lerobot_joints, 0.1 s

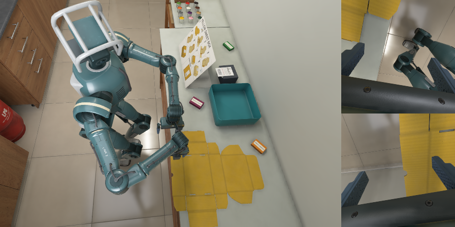R joints 87 62 -87 107 91 -95 -59, 422 -302 112, -9 -3 -100, 97 24 -10, 110. L joints 87 -13 -87 69 91 -92 6, 391 -161 116, -8 -2 -100, -97 -23 8, 110. Torso joints 350. Base. Camera 381 -636 1142, 1 50 -87, 99 8 6
{"right_j1.pos": 86.7, "right_j2.pos": 62.0, "right_j3.pos": -86.9, "right_j4.pos": 106.7, "right_j5.pos": 91.2, "right_j6.pos": -95.4, "right_j7.pos": -58.9, "right_grip.pos": 100, "left_j1.pos": 87.3, "left_j2.pos": -13.2, "left_j3.pos": -87.1, "left_j4.pos": 69.3, "left_j5.pos": 90.8, "left_j6.pos": -91.7, "left_j7.pos": 6.0, "left_grip.pos": 100, "t1.pos": 350.0, "forward.pos": 0.0, "left.pos": 0.0, "turn_left.pos": 0.0}

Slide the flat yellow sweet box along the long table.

{"right_j1.pos": 86.7, "right_j2.pos": 61.9, "right_j3.pos": -86.9, "right_j4.pos": 106.7, "right_j5.pos": 91.1, "right_j6.pos": -95.5, "right_j7.pos": -58.8, "right_grip.pos": 100, "left_j1.pos": 87.3, "left_j2.pos": -13.1, "left_j3.pos": -87.1, "left_j4.pos": 69.4, "left_j5.pos": 90.8, "left_j6.pos": -91.6, "left_j7.pos": 6.0, "left_grip.pos": 100, "t1.pos": 350.1, "forward.pos": 24.8, "left.pos": -29.9, "turn_left.pos": -2.1}
